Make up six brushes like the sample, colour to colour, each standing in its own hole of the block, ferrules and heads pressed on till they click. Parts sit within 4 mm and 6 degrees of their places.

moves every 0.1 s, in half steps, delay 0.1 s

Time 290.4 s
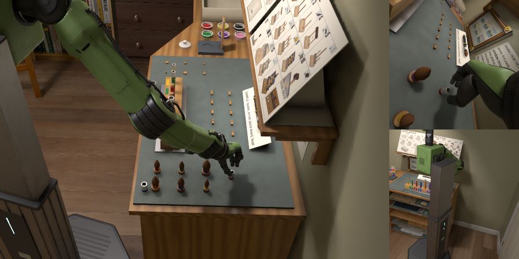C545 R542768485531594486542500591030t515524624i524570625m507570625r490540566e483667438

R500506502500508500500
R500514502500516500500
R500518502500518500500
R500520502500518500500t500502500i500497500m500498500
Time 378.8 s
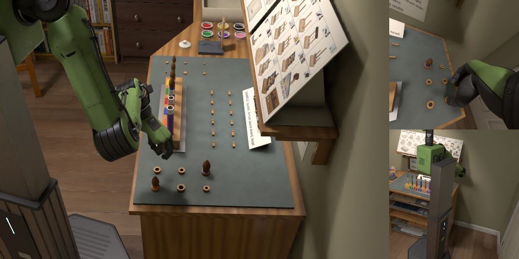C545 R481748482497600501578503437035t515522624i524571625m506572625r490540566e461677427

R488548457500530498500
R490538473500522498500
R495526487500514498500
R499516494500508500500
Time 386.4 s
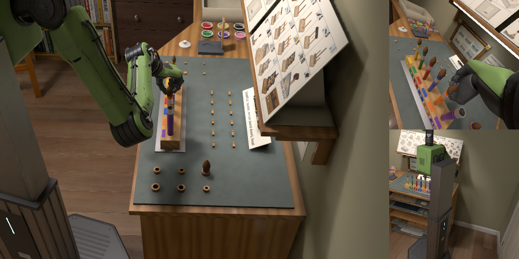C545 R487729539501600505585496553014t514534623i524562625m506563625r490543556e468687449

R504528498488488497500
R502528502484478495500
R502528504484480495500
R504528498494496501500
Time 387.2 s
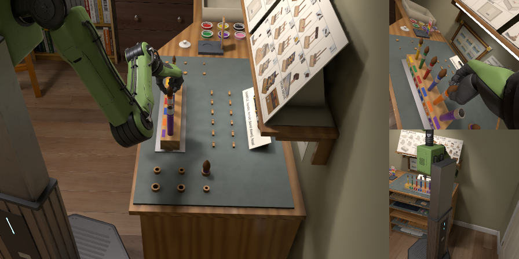C545 R487729539503600502584497555014t514534623i524562625m506563625r490543555e468688450

R506486501498512502500
R502484500500508500500
R498490500500504500500
hold
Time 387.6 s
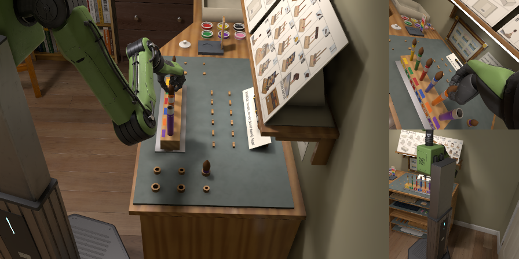C545 R488727539502600501587498549014t515534623i524562626m506563625r490543555e469688451

hold
hold
R502506500500498500500
R500508498t502521492i498488496m500488495
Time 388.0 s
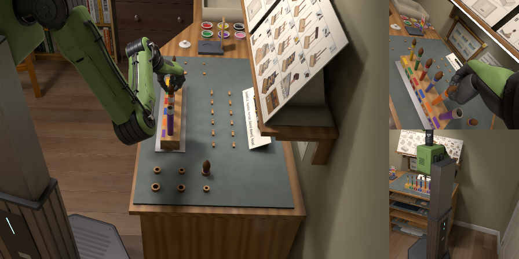C545 R488727539502600501587498550014t515534623i524562626m506563625r490543555e469688451

R498508498500496500500t501507498i499496499m500496499
R498506500t500499500i500501500m500501500
R500506500t500498500i500502500m500502500
R500498500t500497500i500503500m500504500
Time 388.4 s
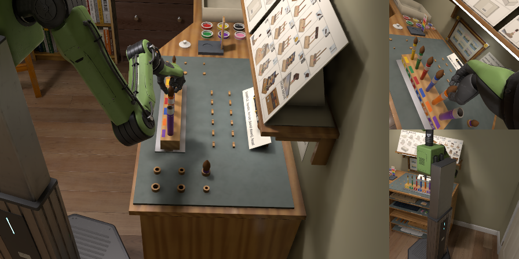C545 R488729538502600501586498551018t515531624i524564626m506565626r490543555e468688450

R500470500500500496500t500496500i500504500m500504500
R502446496501500492500t500492501i500508500m500507500r500498504
R521454474498494484500i500506500r500497506
R543480448494486479500i500502500m500502500r500497507
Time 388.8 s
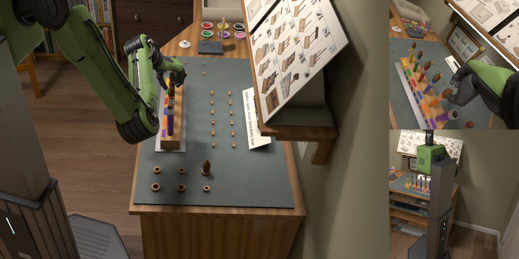C545 R489721536508600501585493552032t515524624i524572626m506572626r490541559e474683449

R554520435491478485500t500496500i500502500m500502500r500499506
R552554437490472495500r500500504
R548576442490470503500
R545582446489468509500r500500501
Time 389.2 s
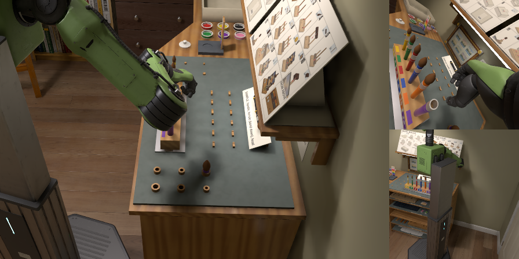C545 R499727524515599497575491566037t515521624i524573626m506573626r490540565e488662441

R543582444491468513500r500500501
R542578440493466515500
R545574432495466516500
R545566426499466516500
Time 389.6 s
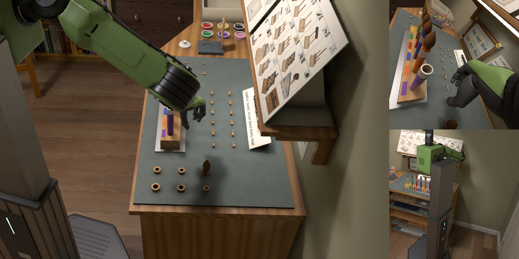C545 R508745512507600493557502582038t515521624i524573626m506573626r490540566e496647440

R545556422503470514500
R544546420507474511500
R537536431509482507500
R527528450510492501500
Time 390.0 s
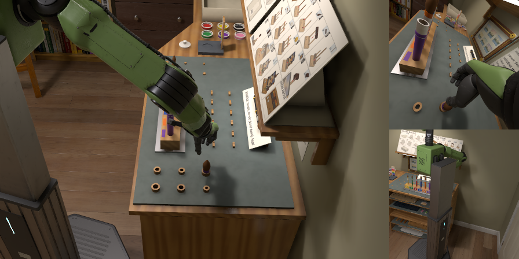C545 R518757494498600497538504593038t515521624i524573626m506573626r490540566e493648436

R517520471508500499500
R509512489
R504504496
hold
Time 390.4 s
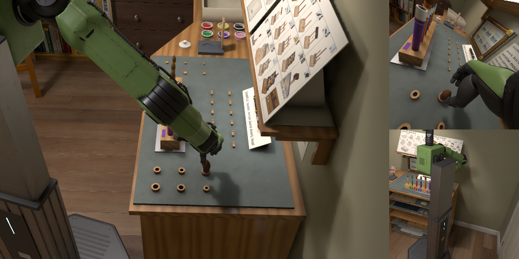C545 R521760490499600501538500593038t515521624i524573626m506573626r490540566e489652434

hold
hold
R500506502500510500500
R500510502498518500500
R500512502498524500500
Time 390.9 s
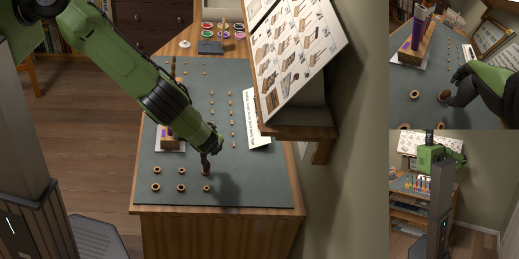C545 R521761490499600500542500591038t515521624i524573626m506573626r490540566e488653433

R500512502498524500500
R500514502500524500500
R500514502500522500500
R500514502500520500500
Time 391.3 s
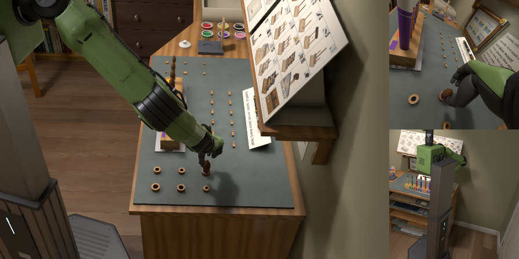C545 R521763490498600500557501582038t515521624i524573626m506573626r490540566e485657432

R498514500498518500500
R500514500498520500500
R500516500500518500500i500498499m500499499
R500514502500514500500t501505499i499496499m500497499r500500499
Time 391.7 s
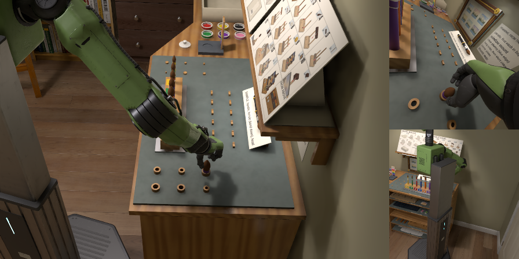C545 R521766490498600499568502573038t515521624i524573626m506573626r490540566e482662432

R500512502500512500500t500502500i500498500r501500500
R500506500t500504500i500498500r500500499
Rt501508499i500496499m500496499r500500498
Rt500501500i500499500m500499500r500500501
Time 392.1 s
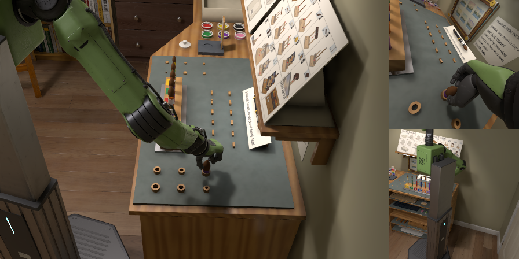C545 R521768490498600499573502569031t515524624i524570625m506571625r490540565e481664432

Rt500504499i500497500m500497500r500500499
Rt499501501i500495501m500495501r500500502
Ri500496501m500491501r500500501
Rt500502501i500495500m500496500
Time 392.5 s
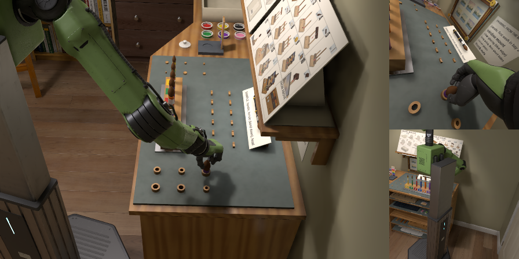C545 R521768490498600499573502569022t515528624i524565626m506565625r490540565e481664432

Rt500501500i500495500
Rt501505499i500497499m500499499
Rt501509498i499497499m500496499r500500497
Rt501510497
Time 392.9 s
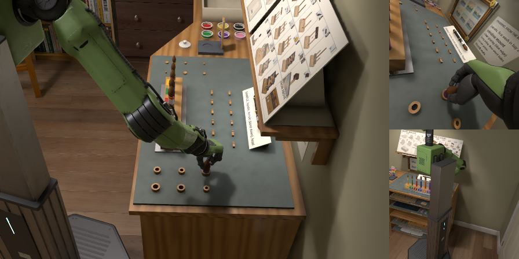C545 R521768490498600499573502569019t515528625i524562626m506563625r490540566e481664432

Ri499495498m500495498r500500497
Ri499494498r500500497
Rr500500497
Rr500500497
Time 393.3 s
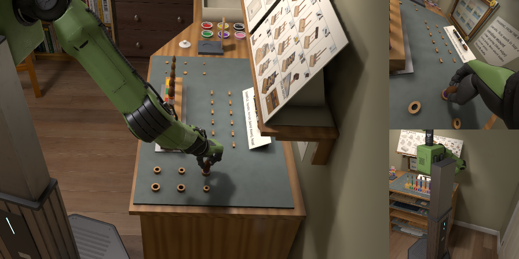C545 R521768490498600499573502569018t515530624i524562625m506562625r490540562e481664432

hold
R500492500500496500500i499495499r500501497
R500480500500486500500
R498472504498480500500
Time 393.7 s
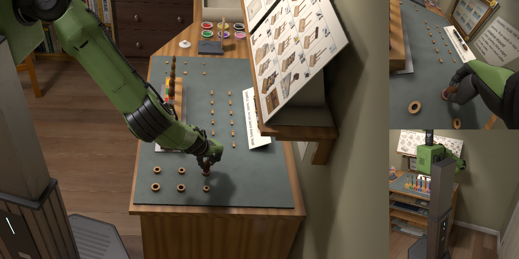C545 R521767490498600499571502570018t515530624i524562625m506562625r490541558e482662432

R495468510496480500500t500509498r500501498
R485460527494490499500
R469448551492508497500
R456438566493526493500r500501500
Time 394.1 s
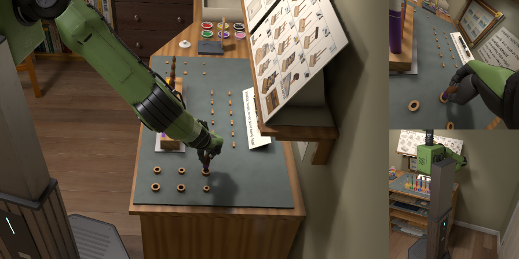C545 R519760494499600496564504577018t515529624i524562626m506562625r490542556e489653434

R450432564495534489500t501511497
R449426555497536488500t501512497i499494498m500494498
R449422548501536486500t501514496
R452418544503536486500
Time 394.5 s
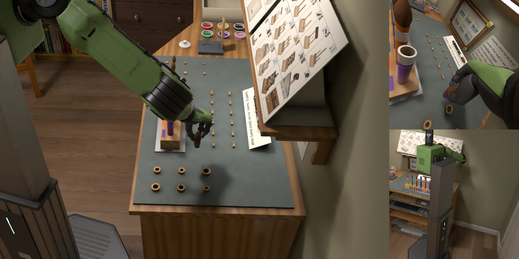C545 R509745507505600492581501559017t515530624i524562625m506562625r490543556e492652437

R450416540505536488500
R448414539505534492500t501513497i499493498
R446414539506534497500
R444432541508526503500
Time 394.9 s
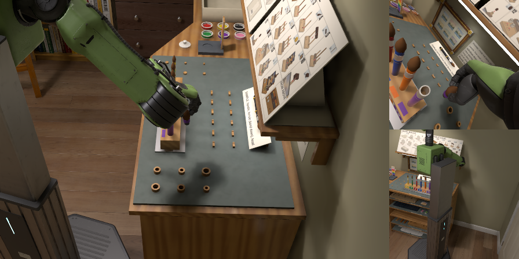C545 R500729515510599494592493540017t515530624i524562625m506563625r490543556e488660438

R440462543507514511500
R453490534505502513500
R474506518503494508500
R494512503502490502500t501509498i499495499m500495498
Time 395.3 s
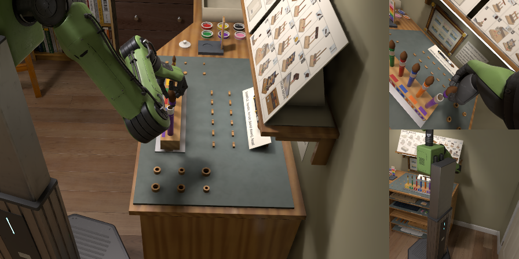C545 R488720524504600498596497529017t515530624i524562625m506563625r490543556e477678444

R500510498
R500504500500496500500
hold
hold
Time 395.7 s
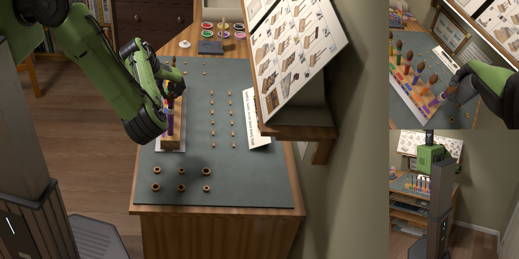C545 R488722524504600499594497533017t515530624i524562626m507563625r490543556e477677443

hold
hold
R500502500502504502500
R500502500502508502500
